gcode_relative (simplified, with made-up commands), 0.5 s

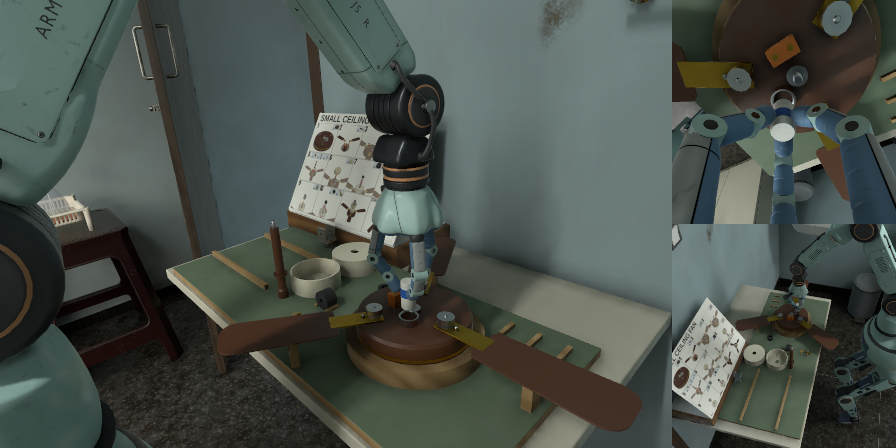R 394 -128 897, 0 0 -100, 30 -95 0, 17, tips 0 -17 146, 13 8 146, -15 8 147. Base. Camera -77 -395 1198, 72 60 -35, 62 -78 -8

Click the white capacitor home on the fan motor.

G91 G1 X1.3 Y0.7 Z-12.4 A0.0 B0.0 C0.0 S1.7
